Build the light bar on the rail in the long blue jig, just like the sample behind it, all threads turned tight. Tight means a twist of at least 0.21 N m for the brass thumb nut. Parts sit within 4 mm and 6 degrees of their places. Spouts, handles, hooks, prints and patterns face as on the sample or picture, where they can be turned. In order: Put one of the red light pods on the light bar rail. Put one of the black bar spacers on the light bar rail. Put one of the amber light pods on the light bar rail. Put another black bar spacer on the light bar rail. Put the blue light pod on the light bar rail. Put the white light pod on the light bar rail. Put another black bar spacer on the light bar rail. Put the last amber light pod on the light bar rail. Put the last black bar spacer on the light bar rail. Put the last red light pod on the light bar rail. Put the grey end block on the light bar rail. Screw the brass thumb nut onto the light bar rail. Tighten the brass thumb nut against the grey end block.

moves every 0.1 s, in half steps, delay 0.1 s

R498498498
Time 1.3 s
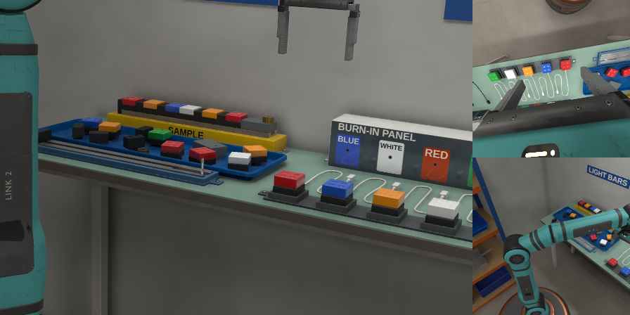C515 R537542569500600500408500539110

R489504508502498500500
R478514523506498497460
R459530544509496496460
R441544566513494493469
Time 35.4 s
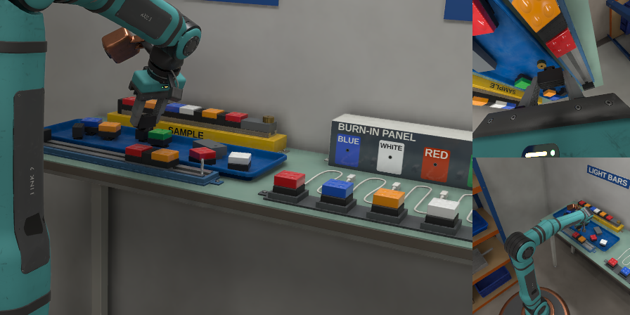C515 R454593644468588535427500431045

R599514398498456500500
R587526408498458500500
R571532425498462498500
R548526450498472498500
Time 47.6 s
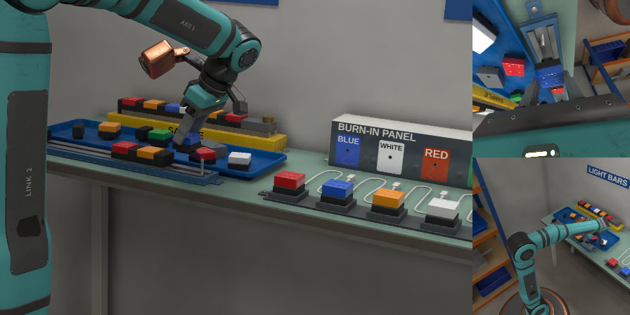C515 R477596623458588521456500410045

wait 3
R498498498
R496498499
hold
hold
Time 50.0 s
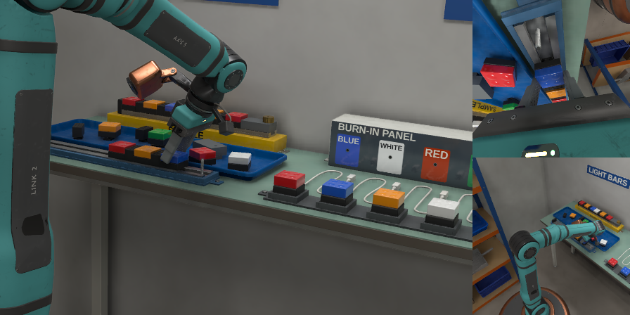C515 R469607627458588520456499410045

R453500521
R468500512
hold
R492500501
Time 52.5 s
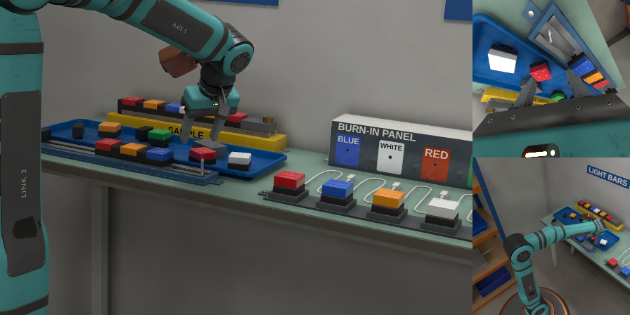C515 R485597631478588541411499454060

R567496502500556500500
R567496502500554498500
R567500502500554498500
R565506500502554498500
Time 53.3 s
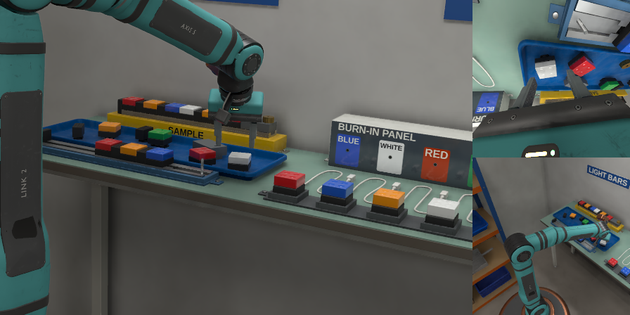C515 R505600632504588547400499509060

hold
hold
hold
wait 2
R502520510500502500500
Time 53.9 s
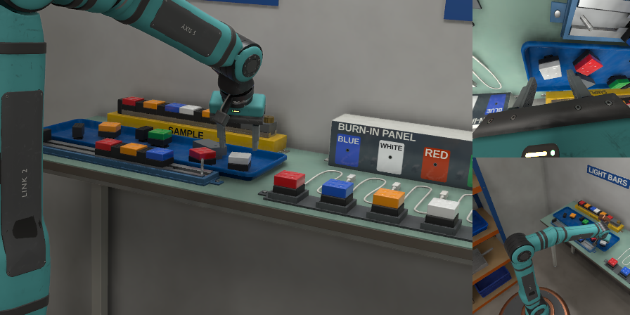C515 R506600632507589546401500515060

R504540520
R505556528
R505558528
R504542520
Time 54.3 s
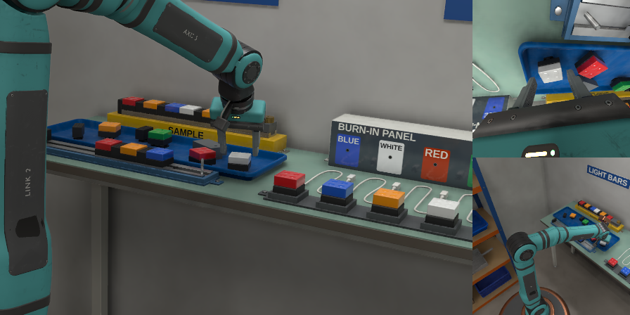C515 R507605634507589546401500515060

R500526512
hold
hold
hold
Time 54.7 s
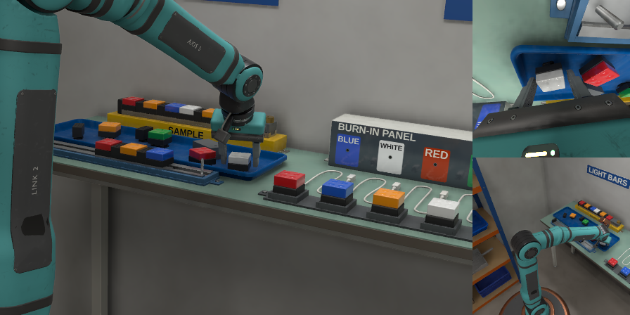C515 R507611637507589546401500515060

R500498500502500500460
R500498500502500500460
R500498498500502500460
R500498498500502500490
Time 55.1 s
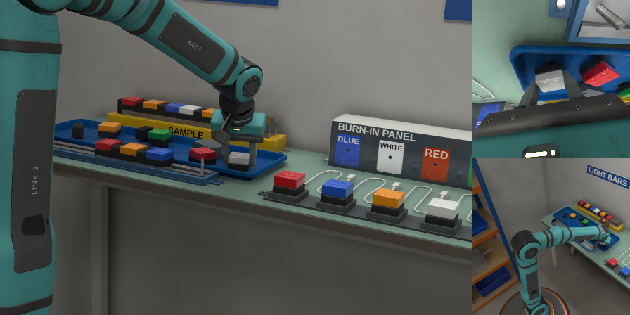C515 R507611637507588546401500515046

R498496498500500500490
R498482498500500500490
R498464498
R500438498
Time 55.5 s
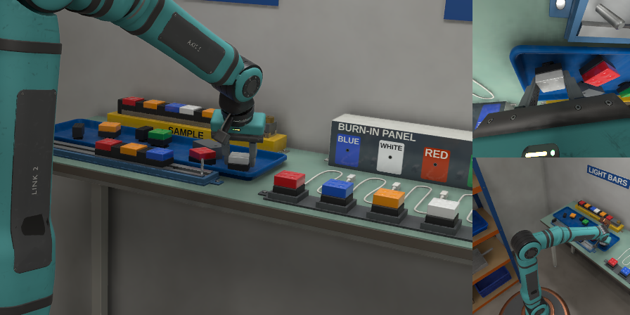C515 R507611637507588546401500516045

R498420498500498500500
R493416495500490500500
R485424495500478500500
R476444490500466500500
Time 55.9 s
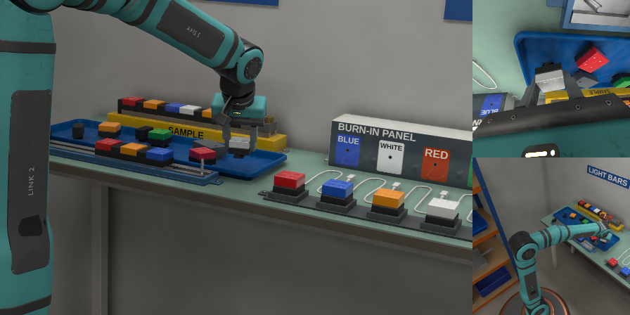C515 R507602637507588546401500516045

R467464488500458500500
R460480483500454500500
R458488481500452502500
R456492480500452502500
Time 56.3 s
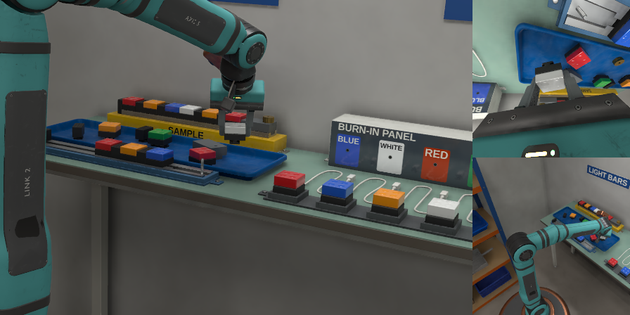C515 R503594635498589546400500495045

R456496480500450502500
R454496480500450500500
R454496480500450500500
R454496480500452500500
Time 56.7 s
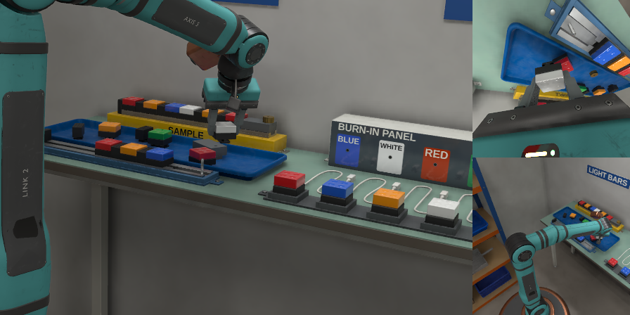C515 R496593632485588544405500469045

R455496478500452500500
R455496478500450502500
R455496478498450502500
R455496478498450502500
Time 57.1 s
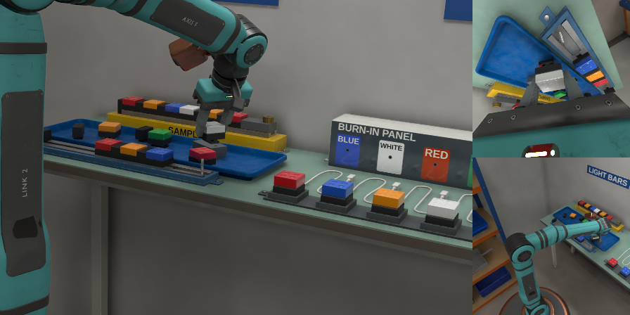C515 R489593629475588539416500445045

R457498478498450500500
R457504476500450500500
R459512475500452500500
R463524478500454500500
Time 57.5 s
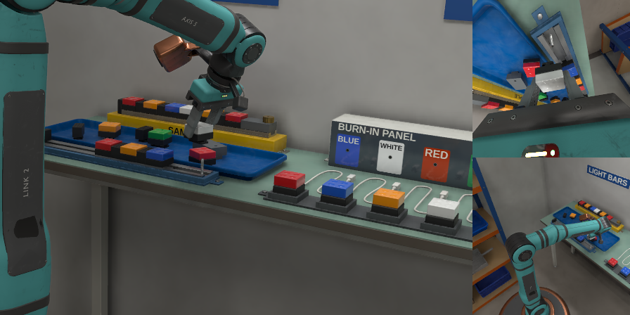C515 R483593626465588531434500425045

R470528481500460500500
R479524488498472500500
hold
R493504497500492500500
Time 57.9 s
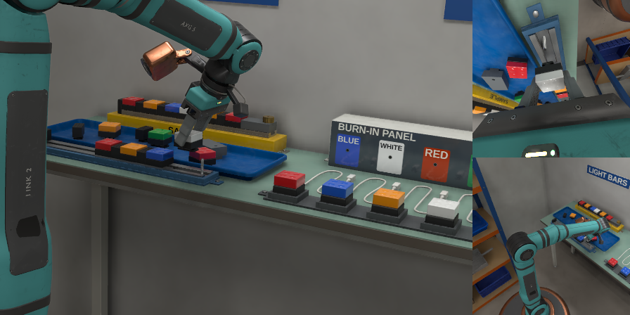C515 R478597623459588522453500412045

hold
hold
R500498498500500500500
hold
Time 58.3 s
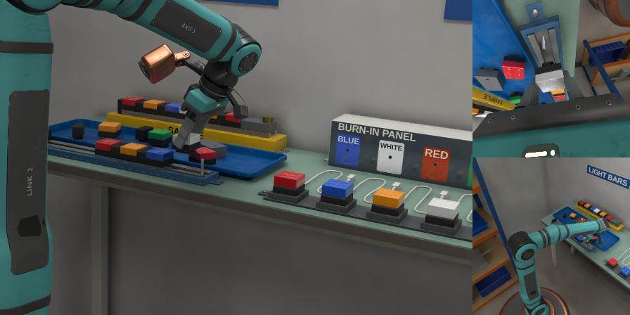C515 R477598623458588520456500410045

hold
R500518498
R500536498
R500552498
R500552500
R500544498
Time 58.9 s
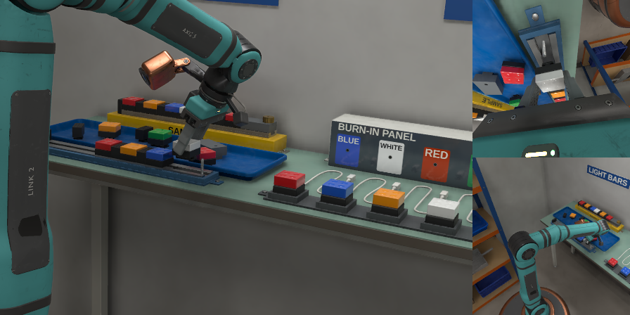C515 R477602623458588520456500410045

R500534498
R498522498
R496512499
R489504504
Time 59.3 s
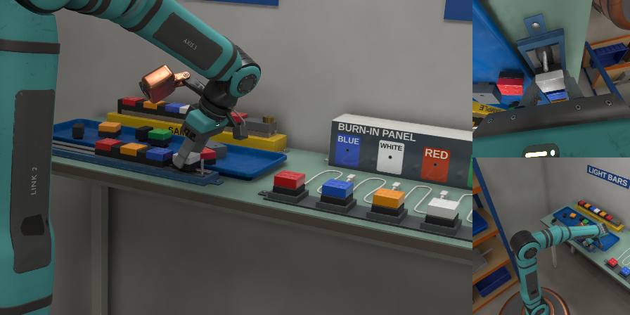C515 R477609623458588520456500410045

R478500510
R457500520
R440500528
R438500530
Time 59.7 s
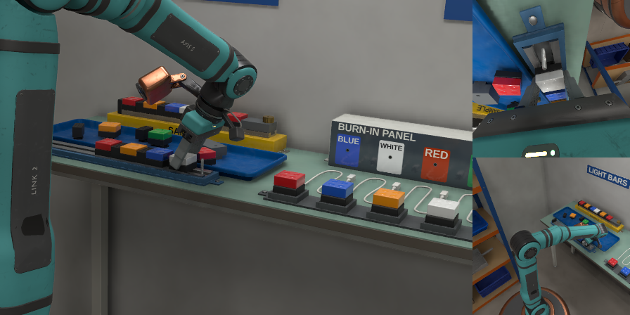C515 R475609624458588521456500410045

R446500524
R463500517
hold
hold
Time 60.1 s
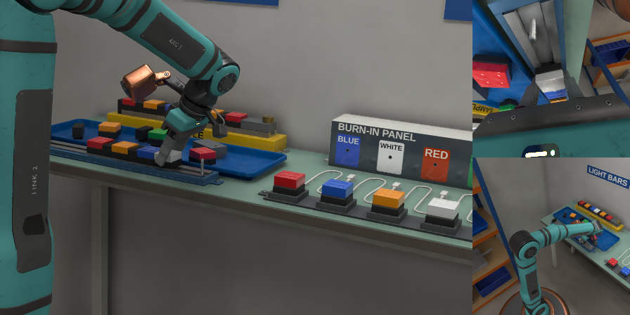C515 R466609628458588520456500410045

hold
hold
hold
R498500498500500500510
R498500498500500500509
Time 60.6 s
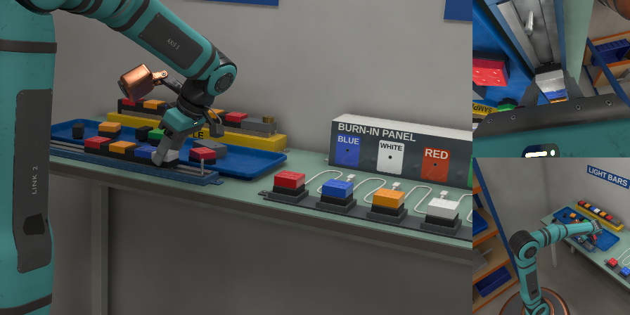C515 R465609629458588521456500410045

hold
hold
R502492498
R507482495
R515466491
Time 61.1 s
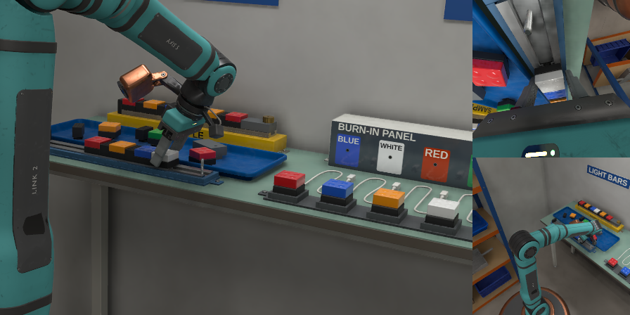C515 R465610629458588520456500410054

R522448488
R515442495500506500500
R496444511500514500500
R468456535500524500484
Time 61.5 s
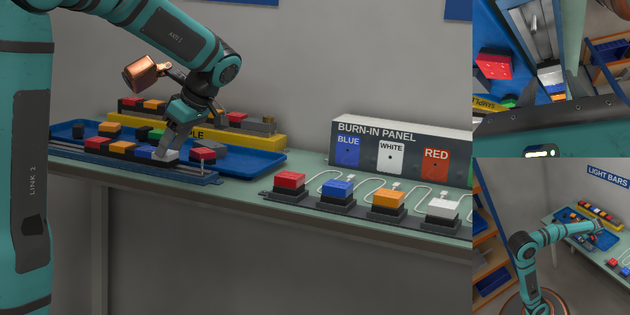C515 R468603627458588521455500411054

R440470558500534500500
R419482578500540500500
R405488589502544500500
R398492597502544500500
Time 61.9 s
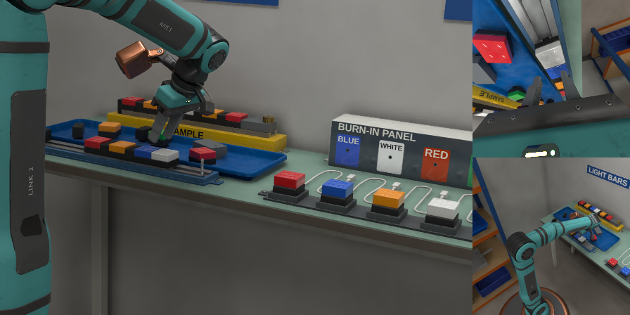C515 R461598635462589526442499419038

R397494599502546502500
R395494599502546502500
R395496599502546502500
R395496599502544500500
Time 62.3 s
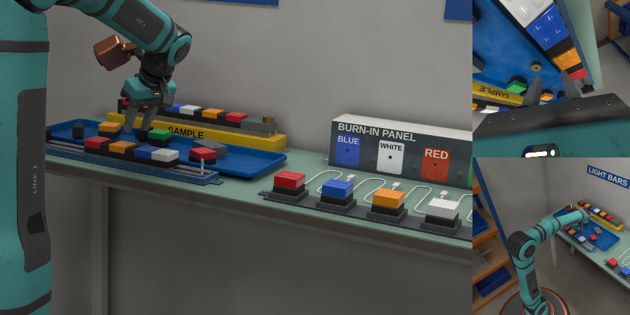C515 R446597650470589534424499435038

R395496599504544499500
R395496599504544501500
R395496599504546501500
R395498599502546502500
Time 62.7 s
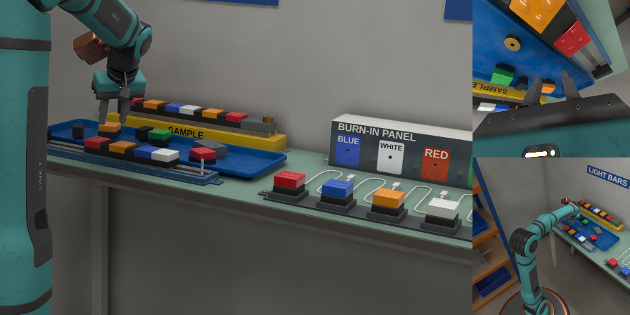C515 R430597665479589541411500455038

R395504599502544502500
R403510591502542500500
R419516576502540500500
R441516554502532500500
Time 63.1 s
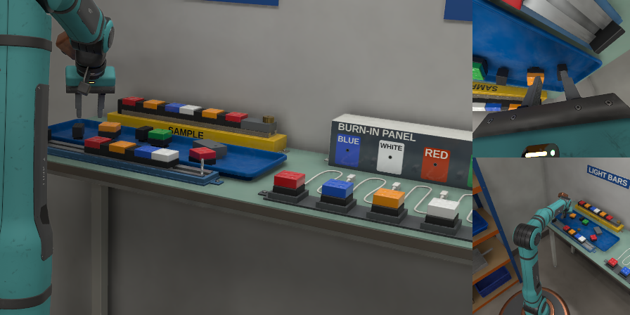C515 R414598680489589545402499478038

R465510531
R484502513502510502500
hold
hold
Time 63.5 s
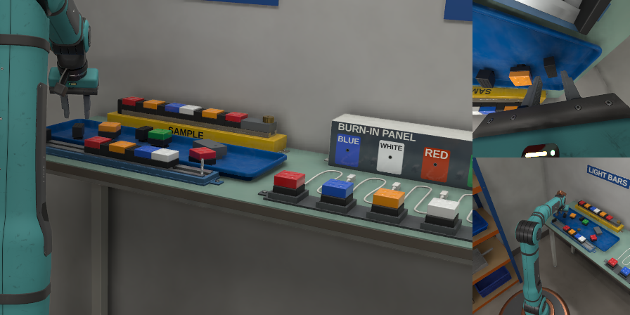C515 R406600687496589546400500491038

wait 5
R502496498
R504496497
hold
hold
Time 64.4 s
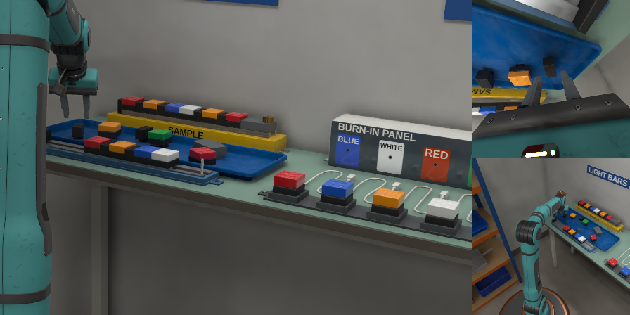C515 R406600688496588546400499492038

hold
hold
R501516506500502500500
R501534514500504500500
R500550522
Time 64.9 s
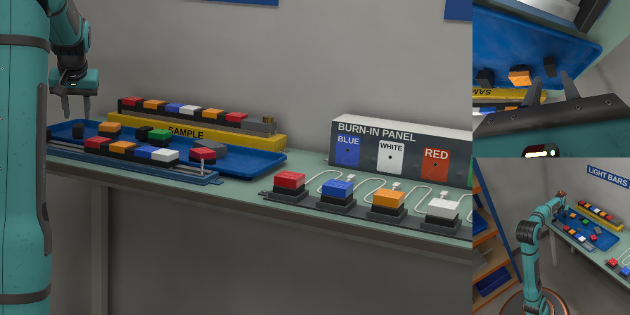C515 R406601688496588547400499493038

R501550524
R501536518
R500522510
R501508504
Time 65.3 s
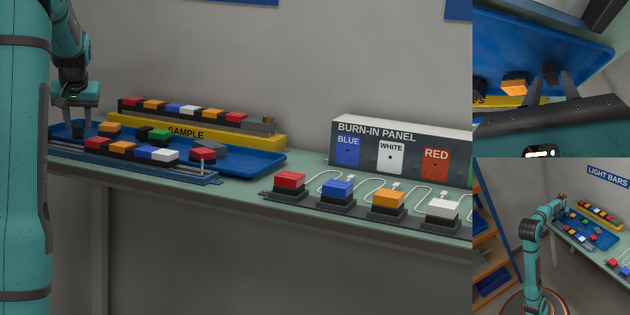C515 R406609692497589546400499494038

hold
hold
R502498498502500500462
hold
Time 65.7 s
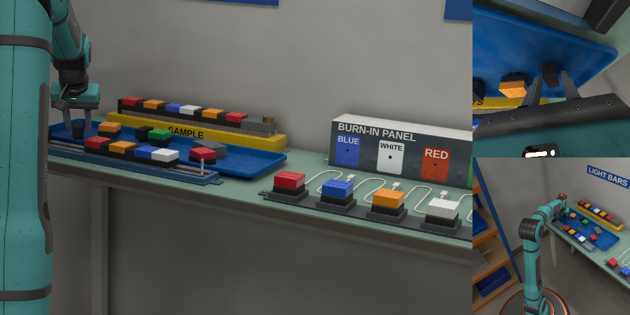C515 R406610692497589546400499494037

hold
hold
R500494498
R500482498
R500464498
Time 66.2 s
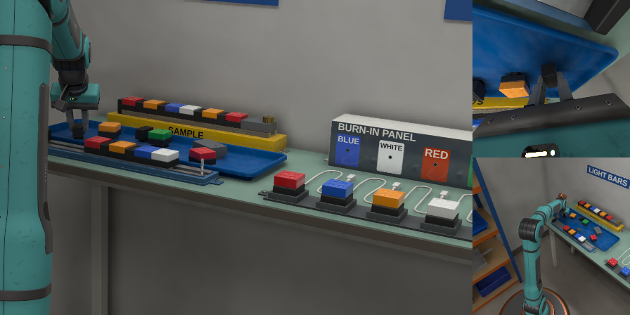C515 R406610692497588547400500494023

R502438498
R503418495
R515414483500504500500
R531422468500508500500
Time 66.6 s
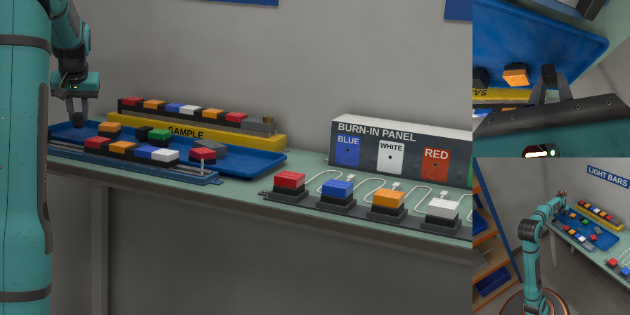C515 R406601692497588547400500494023

R555444447500514500500
R576464427500518500500
R591478412500520500500
R600488404500520500500
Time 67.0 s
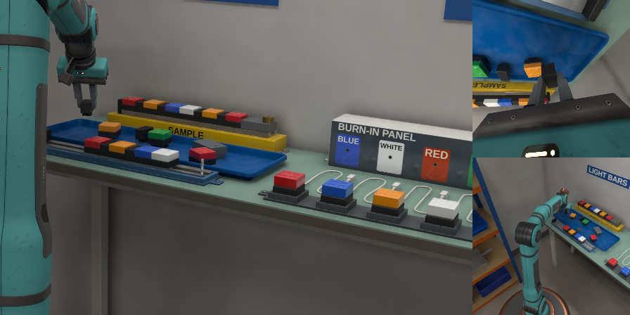C515 R415593684500588547400499501023

R603492399500520498500
R605496397500520498500
R605496397500520498500
R606496394500520500500
